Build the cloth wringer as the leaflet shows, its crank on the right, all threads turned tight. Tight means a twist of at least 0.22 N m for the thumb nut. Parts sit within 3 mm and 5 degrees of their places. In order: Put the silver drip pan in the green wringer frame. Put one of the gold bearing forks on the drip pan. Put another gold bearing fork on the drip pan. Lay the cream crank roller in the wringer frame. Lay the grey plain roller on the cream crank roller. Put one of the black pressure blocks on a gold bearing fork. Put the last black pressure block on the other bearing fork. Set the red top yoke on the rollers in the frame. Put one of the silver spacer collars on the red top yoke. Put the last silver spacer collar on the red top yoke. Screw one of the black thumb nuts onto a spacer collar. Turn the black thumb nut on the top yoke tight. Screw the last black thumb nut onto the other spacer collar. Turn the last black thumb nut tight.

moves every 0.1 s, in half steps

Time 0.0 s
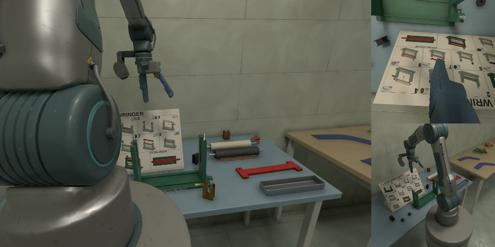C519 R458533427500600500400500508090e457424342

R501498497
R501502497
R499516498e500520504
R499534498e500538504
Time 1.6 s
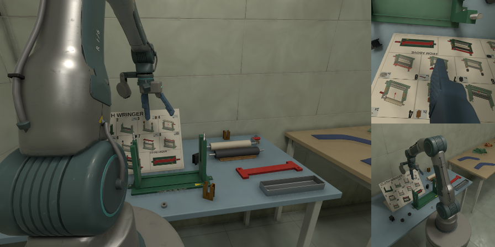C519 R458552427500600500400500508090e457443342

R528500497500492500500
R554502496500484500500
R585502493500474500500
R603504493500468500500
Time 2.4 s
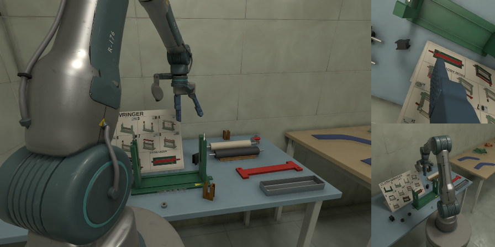C519 R491554425499600500404499472080e468445344

R612508490501464497500
R611512486501464497500
R610514482501466497500
R610518480499466498500
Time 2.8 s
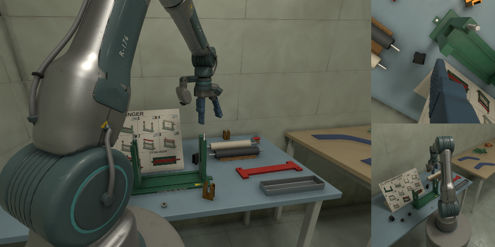C519 R514556423499600501414500449080e478448347

R608520476501464497500
R605524471501464497500
R602528466501464497500
R601532464501464497500
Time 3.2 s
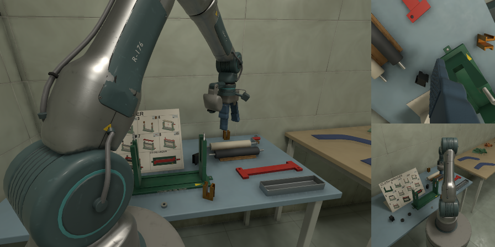C519 R539562417499600501432500426080e489452349

R599536461499466498500
R595538458499466498500
R592540455501464497500
R591542454501464497500
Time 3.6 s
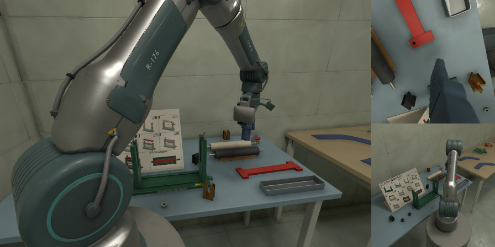C519 R556570410499600500450500413080e501458349

R590544452501464497500
R590544452499466498500
R589544450499466498500
R589544450501464497500
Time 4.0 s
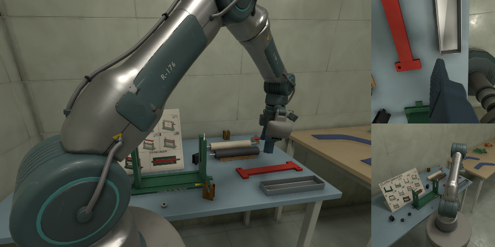C519 R578580399499600500477500403080e513466348

R589544450501464497500
R589544450501466497500
R588544453501466497500
R583540456501468497500
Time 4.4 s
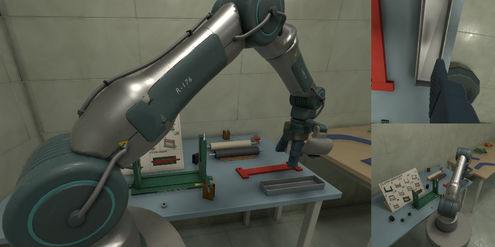C519 R594589391499600500499500400080e526477346

R564532463499474498500
R545522474499480498500
R522510486
hold
